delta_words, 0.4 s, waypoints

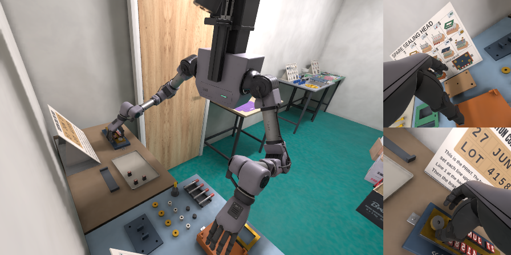R -452 734 1022, 0 100 0, -77 0 -64, 55, tips 14 9 124, 23 79 125, 5 79 126, -11 40 66, -27 38 60. L 148 596 345, 0 100 0, 69 0 72, 96, tips 15 12 123, 26 -105 124, 5 -106 125, -16 -106 122, -40 -102 103. Base. Camera 795, 4 51 86, 100 -8 0

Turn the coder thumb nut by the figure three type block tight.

R right 10 down 1 near 18 tipaway 0 close 15t503505500i500500500m500500500r500500500l500500500 L right 0 B499500500
